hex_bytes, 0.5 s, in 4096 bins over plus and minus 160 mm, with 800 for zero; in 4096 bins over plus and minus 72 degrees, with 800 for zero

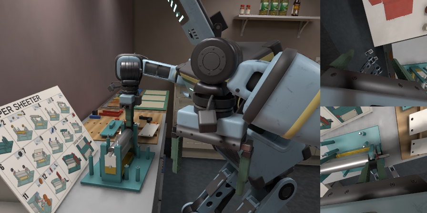R -112 314 856, 0 100 0, 17 0 99, 20. L 93 232 362, 0 100 0, -85 1 52, 110. Base. Camera 471, 1 27 96, 100 -3 0

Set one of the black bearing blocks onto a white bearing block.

7FE800840800800800AF7800800800800800800000800800800
